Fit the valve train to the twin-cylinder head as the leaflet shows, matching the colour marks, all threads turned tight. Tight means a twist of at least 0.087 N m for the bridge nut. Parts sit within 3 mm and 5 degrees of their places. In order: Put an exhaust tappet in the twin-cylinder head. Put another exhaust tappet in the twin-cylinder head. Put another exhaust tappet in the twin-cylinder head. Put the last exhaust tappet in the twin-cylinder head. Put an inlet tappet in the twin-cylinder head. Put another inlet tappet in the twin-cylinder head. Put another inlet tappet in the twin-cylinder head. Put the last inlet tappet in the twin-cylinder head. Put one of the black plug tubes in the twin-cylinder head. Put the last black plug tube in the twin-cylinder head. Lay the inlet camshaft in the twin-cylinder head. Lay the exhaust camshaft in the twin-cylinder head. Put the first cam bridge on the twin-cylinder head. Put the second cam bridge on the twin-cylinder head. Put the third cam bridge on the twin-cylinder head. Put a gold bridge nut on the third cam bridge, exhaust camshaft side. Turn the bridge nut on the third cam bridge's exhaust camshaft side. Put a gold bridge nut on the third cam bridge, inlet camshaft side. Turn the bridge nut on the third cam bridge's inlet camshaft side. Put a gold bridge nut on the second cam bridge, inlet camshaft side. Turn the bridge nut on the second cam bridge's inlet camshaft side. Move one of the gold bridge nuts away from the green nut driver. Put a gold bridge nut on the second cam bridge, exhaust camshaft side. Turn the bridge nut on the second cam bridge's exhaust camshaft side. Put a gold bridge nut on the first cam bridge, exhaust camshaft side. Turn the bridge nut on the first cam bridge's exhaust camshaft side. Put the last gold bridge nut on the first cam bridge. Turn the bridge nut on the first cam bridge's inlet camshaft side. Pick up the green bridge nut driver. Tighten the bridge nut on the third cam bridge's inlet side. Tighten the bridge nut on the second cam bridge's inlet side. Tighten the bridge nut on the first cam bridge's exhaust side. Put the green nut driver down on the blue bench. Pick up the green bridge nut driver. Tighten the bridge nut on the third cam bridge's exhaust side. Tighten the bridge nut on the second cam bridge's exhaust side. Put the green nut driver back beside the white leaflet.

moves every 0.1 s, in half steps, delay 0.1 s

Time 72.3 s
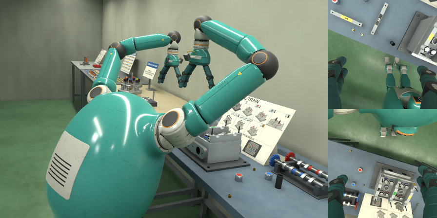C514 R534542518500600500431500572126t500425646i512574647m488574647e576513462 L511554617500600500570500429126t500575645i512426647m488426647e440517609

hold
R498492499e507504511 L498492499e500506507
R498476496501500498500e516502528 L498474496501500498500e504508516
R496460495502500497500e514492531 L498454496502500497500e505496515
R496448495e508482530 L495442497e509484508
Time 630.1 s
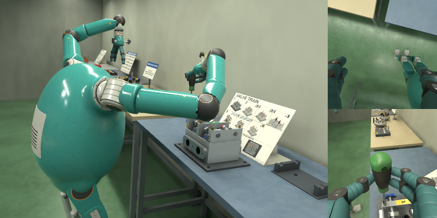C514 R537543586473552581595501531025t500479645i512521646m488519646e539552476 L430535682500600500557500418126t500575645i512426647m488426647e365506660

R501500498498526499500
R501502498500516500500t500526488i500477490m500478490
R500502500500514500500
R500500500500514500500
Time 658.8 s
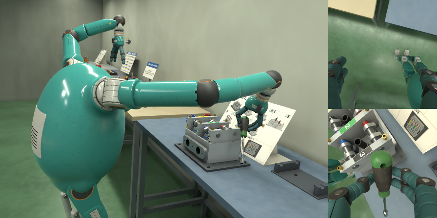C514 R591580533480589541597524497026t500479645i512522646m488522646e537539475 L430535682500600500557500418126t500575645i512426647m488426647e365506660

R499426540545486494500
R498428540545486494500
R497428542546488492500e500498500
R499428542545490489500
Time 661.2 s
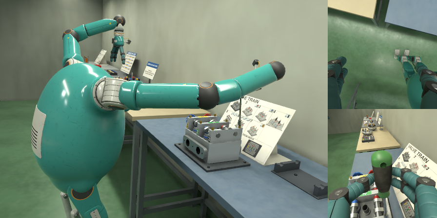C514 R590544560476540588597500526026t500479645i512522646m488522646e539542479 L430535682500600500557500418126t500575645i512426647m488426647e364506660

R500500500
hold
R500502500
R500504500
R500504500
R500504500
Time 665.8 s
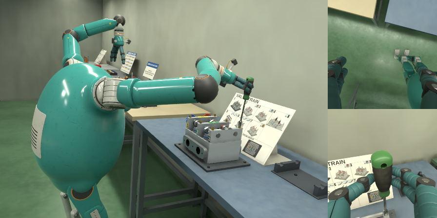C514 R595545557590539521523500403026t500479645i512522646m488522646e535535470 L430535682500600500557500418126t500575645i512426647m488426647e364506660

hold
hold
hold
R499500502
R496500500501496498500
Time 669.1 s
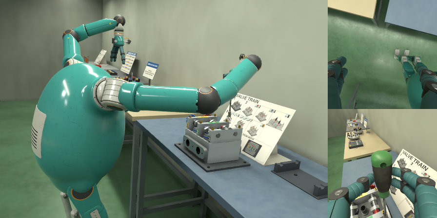C514 R583540579488540591599501512026t500479645i512521646m488522646e539546479 L430535682500600500557500418126t500575645i512426647m488426647e365506660

R489504517499464497500
R492502510498478499500
hold
hold
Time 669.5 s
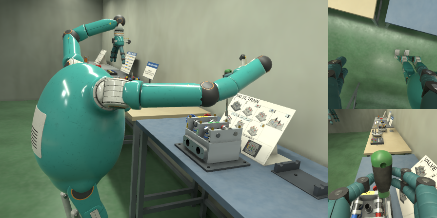C514 R579540583463540584591501541026t500479645i512521646m488522646e542544498 L430535682500600500557500418126t500575645i512426647m488426647e365506660

hold
R503502499
R501510496
R503518493
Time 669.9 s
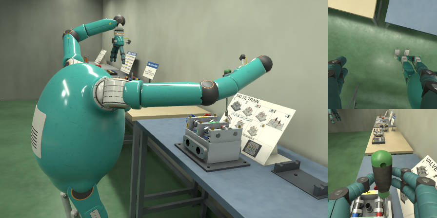C514 R580541583462541583591501541026t500479645i512521646m488522646e542544498 L430535682500600500557500418126t500575645i512426647m488426647e365506660

R503518493
R501514496
hold
R499502502
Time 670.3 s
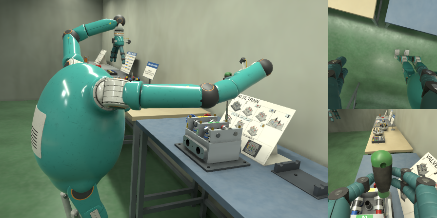C514 R580544582462541583591501541026t500479645i512521646m488522646e542546497 L430535682500600500557500418126t500575645i512426647m488426647e365506660

hold
hold
hold
R499502504
hold
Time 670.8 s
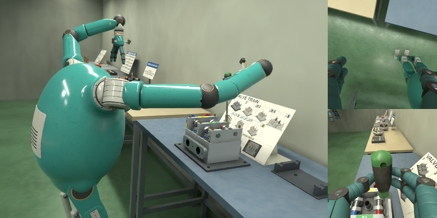C514 R580544582462541583591501541026t500479645i512521646m488522646e542546497 L430535682500600500557500418126t500575645i512426647m488426647e365506660

hold
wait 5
R501502498
R501500496
R502500494
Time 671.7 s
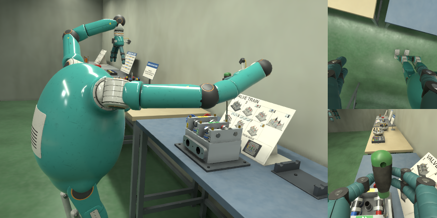C514 R580544582462541583591501541026t500479645i512521646m488522646e542546497 L430535682500600500557500418126t500575645i512426647m488426647e365506660

R504500495
R505500493
R503500493
R503500493500504500500
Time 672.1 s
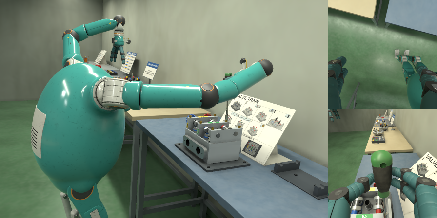C514 R580544581462541583591501541026t500479645i512521646m488522646e542546497 L430535682500600500557500418126t500575645i512426647m488426647e365506660

R502500494500514500500
R501500496500522500500
R503500499500530500500
R502500501500534500500
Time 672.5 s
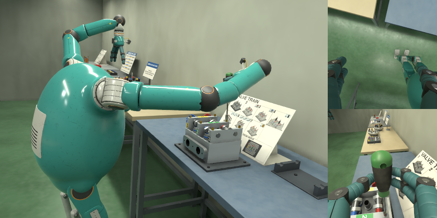C514 R581544580470541586595501532026t500479645i512521646m488522646e541548490 L430535682500600500557500418126t500575645i512426647m488426647e365506660

R500498500500536500500
R500498500500536500500
R500500500500536500500
R500498500501534498500
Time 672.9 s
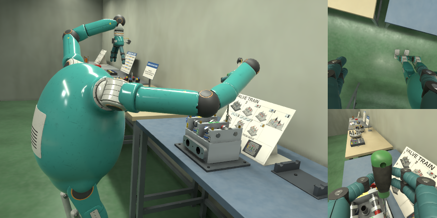C514 R582544580494541591600501506026t500479645i512521646m488522646e538549476 L430535682500600500557500418126t500575645i512426647m488426647e365506660

R500498500501534498500
R502500501500534500500
R502502501500534500500t500527488m500476489
R500502500500536500500
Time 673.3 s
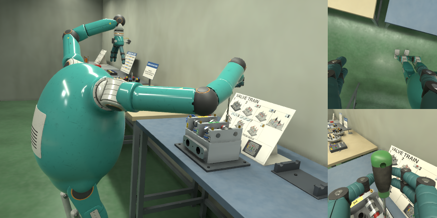C514 R583544580518541590598500480026t500479645i512521646m488522646e535544467 L430535682500600500557500418126t500575645i512426647m488426647e364506660

R500502500501536503500
R500502500501536503500
R502502501500536500500
R502504501500536500500
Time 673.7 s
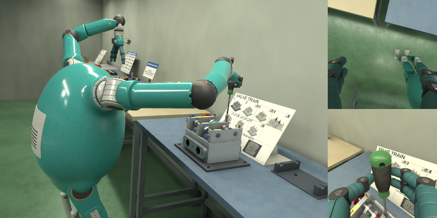C514 R583544581541540582589501455026t500478646i512521646m488521645e533538464 L430535682500600500557500418126t500575645i512426647m488426647e365506660

R502502501499536502500
R503502499499536502500
R503502499500536500500
R502502501502536501500
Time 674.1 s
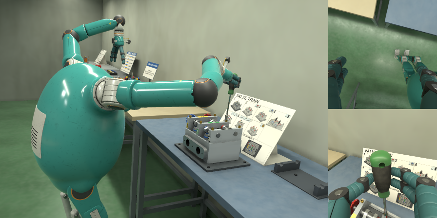C514 R584544580564540566572500430026t500478646i512521646m488521645e535538470 L430535682500600500557500418126t500575645i512426647m488426647e365506660

R502502501502536501500
R500500500499536502500
R500500500499536502500
R502500501500536500500t500529487i500478492m500477491
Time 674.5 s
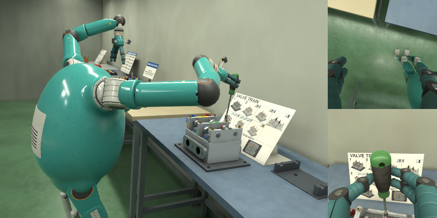C514 R584544580577540549553501415026t500478646i512521646m488521645e538539478 L430535682500600500557500418126t500575645i512426647m488426647e365506660

R500500500500536500500
R500500500500528500500
hold
hold
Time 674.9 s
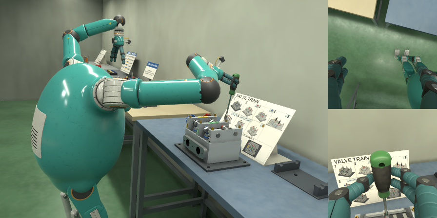C514 R585544579587540529531501405026t500478646i512521646m488521645e540539490 L430535682500600500557500418126t500575645i512426647m488426647e365506660

hold
hold
R497500501500498500500
R492500499501496496500
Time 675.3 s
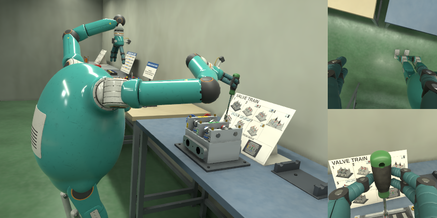C514 R585544579587540528530501405026t500478646i512521646m488521645e541539490 L430535681500600500557500418126t500575645i512426647m488426647e365506660

R489500496502494494500e499516485
R489500496502492494500e499522485
R494500498502494494500e501518492
R498496499
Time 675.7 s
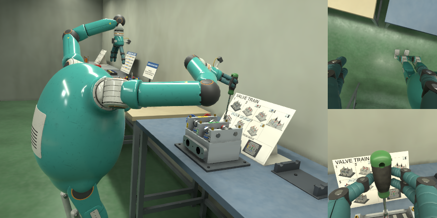C514 R583544579587537532534501406026t500478646i512521646m488521645e540542488 L430535682500600500557500418126t500575645i512426647m488426647e364506660

R499494502e502512507
R499492502e501514509
Re502510507
R501500498
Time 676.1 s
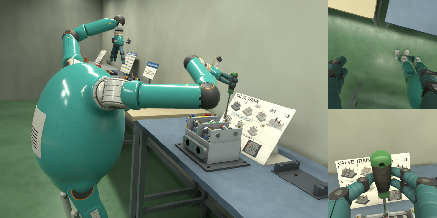C514 R582543579587535534535501406026t500478646i512521646m488521645e541545488 L430535682501600500557500418126t500575645i512426647m488426647e364506660

hold
R500496500
hold
hold
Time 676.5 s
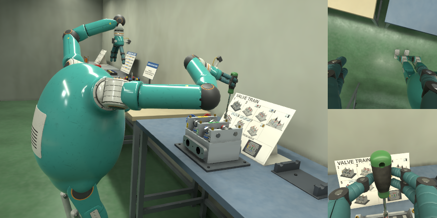C514 R582543579587535533535501406026t500478646i512521646m488521645e541545488 L430535682500600500557500418126t500575645i512426647m488426647e365506660

R502494501499490502500
R504486501499476502500
R504486500497462501500
R504494501497450501500
